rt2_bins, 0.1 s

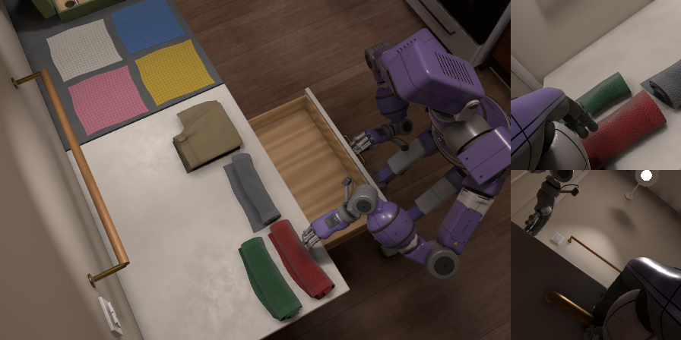R 211 -171 712, 89 0 -46, 46 0 89, 0, tips 16 41 123, 21 49 125, 7 45 123, -13 48 122. L 543 82 892, 7 -4 -100, -100 0 -7, 80, tips 15 1 124, 21 -94 126, 4 -94 125, -13 -95 122. Base. Camera 955 455 2415, -20 -39 -90, -89 46 0

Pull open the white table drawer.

0 126 128 128 128 128 128 254 128 128 128 128 128 128 128 128 128 128 128 128 128 128 128 128 128 128 42 128 128 128 128 128 128 128 128 128 128 128 128 128 128 128
